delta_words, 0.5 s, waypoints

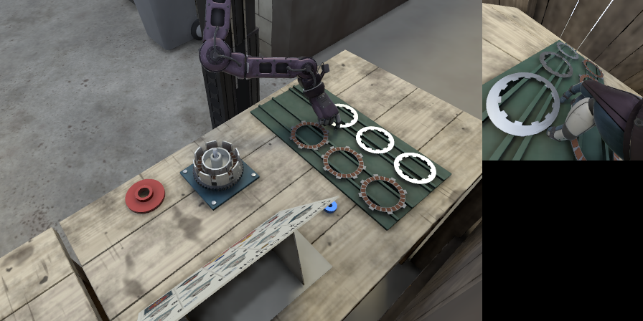R 238 771 762, 12 99 9, 55 1 -83, 30, tips 13 9 105, 18 70 105, 5 34 54, -8 32 50, -18 32 46. Base. Camera 792, -4 78 62, 100 5 0

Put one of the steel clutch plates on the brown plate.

R right 10 down 1 away 7 tipleft 1 open 1t500500500m500500500r500500500l501501500 B500500500
